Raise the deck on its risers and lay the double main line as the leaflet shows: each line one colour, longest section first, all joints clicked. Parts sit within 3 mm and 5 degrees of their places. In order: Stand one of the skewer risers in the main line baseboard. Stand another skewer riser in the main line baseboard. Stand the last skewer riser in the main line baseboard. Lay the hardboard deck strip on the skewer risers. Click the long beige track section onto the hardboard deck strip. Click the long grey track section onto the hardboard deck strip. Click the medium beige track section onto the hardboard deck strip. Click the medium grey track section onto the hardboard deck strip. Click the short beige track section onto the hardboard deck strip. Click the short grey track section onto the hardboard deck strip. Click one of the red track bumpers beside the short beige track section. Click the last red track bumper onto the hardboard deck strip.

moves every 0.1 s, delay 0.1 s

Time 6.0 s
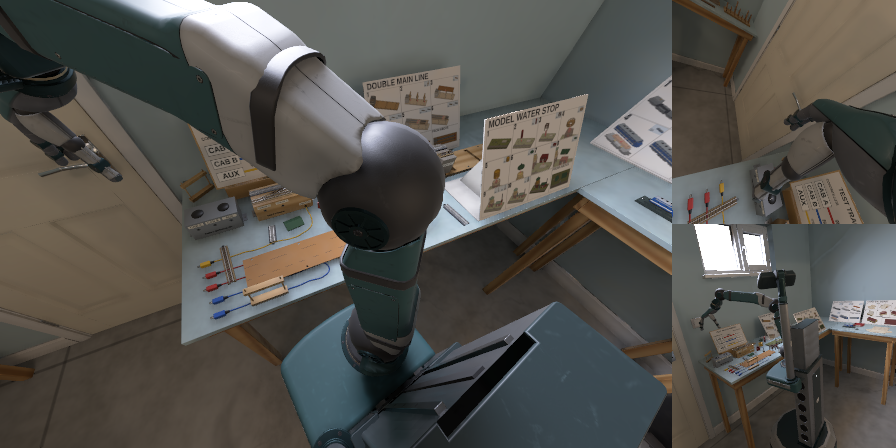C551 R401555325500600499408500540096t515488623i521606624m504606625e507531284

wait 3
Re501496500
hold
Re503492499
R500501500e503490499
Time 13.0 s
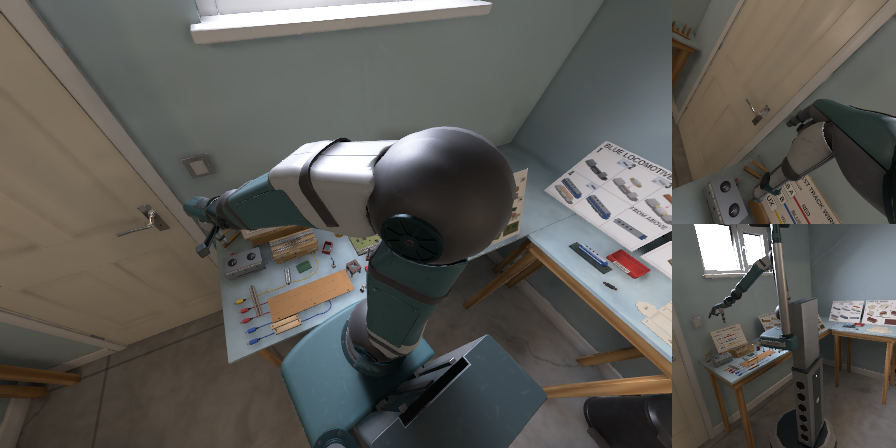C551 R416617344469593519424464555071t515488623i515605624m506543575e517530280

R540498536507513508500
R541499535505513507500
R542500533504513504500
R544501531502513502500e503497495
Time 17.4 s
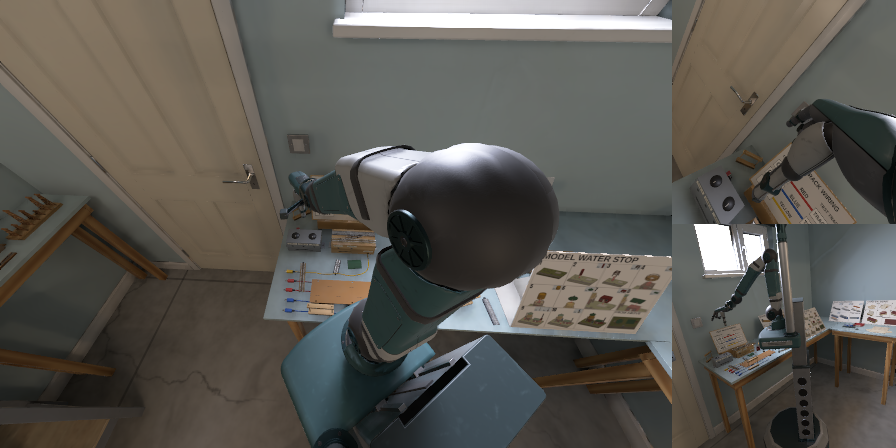C551 R471625378483594529467467588071t515488623i515605624m506543575e521530276

R537500515498511500500
R544500516497513499500
R550500516497514499500
R554500514497515500500
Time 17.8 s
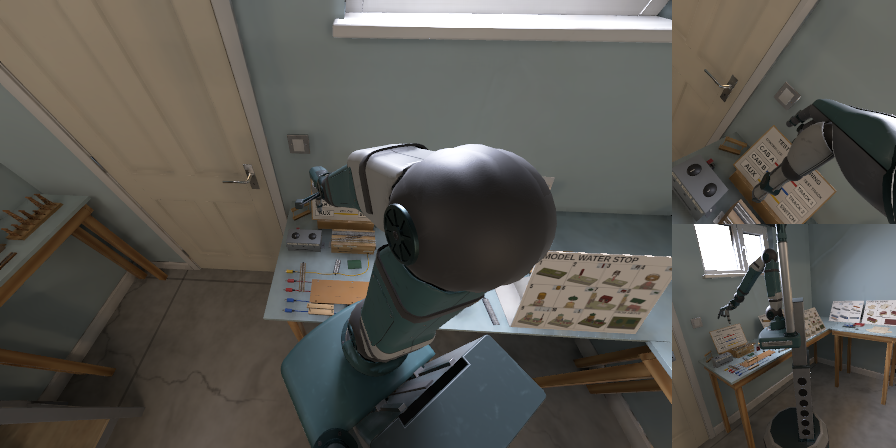C551 R487625383487595528482470594071t515488623i515605624m506543575e520530275

R555500512497515500500
R556501509497515500500
R556501506498515500500
R557501503498515500500
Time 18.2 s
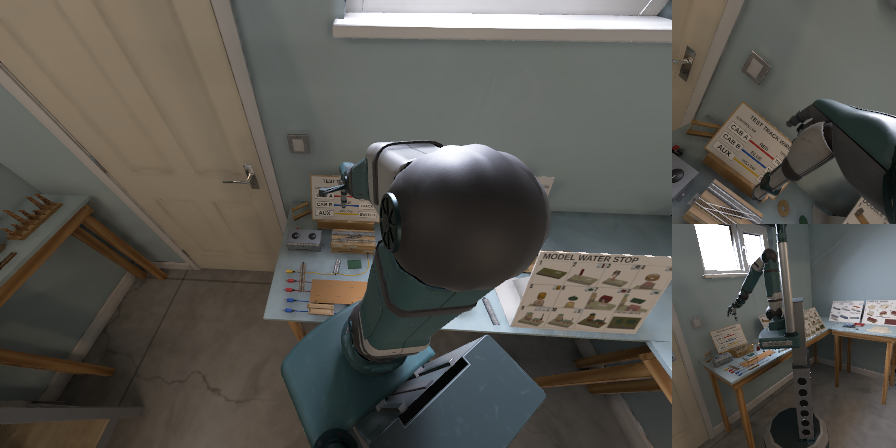C551 R508626388492596526503474597071t515488623i515605624m506543575e519530275

R557501500497515500500
R557502497497515500500
R557503494497515500500
R557503491497516501500
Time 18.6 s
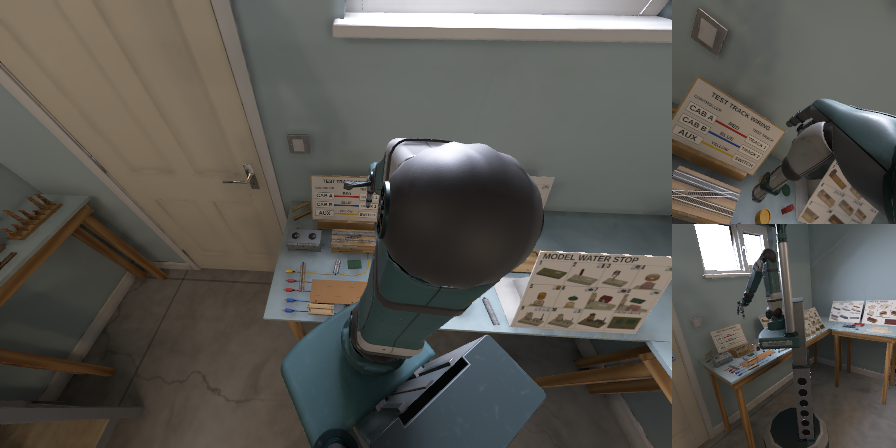C551 R534626387497597523527478594071t515488623i515605624m506543575e518530276

R556503488497516501500
R555503485498515501500
R555504482498515501500
R554505479497515501500
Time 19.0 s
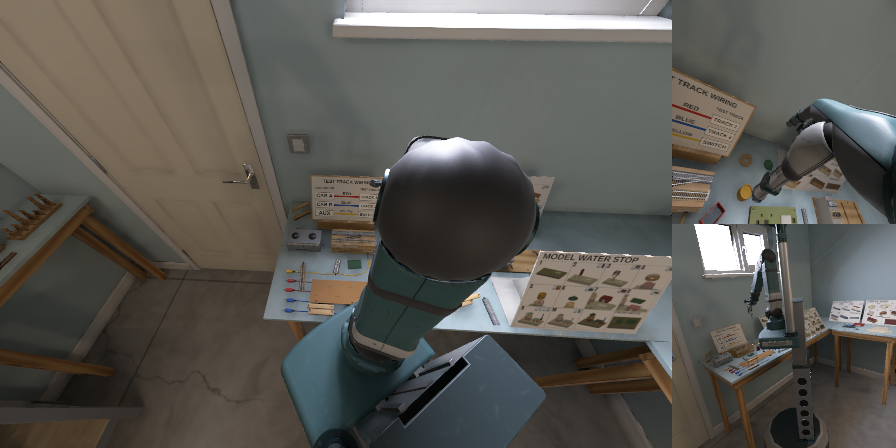C551 R553628382499598521545482587071t515488623i515605624m506543575e518530277

R553505477497515501500
R551505475498515501500
R549506472498515502500
R548508469498516502500
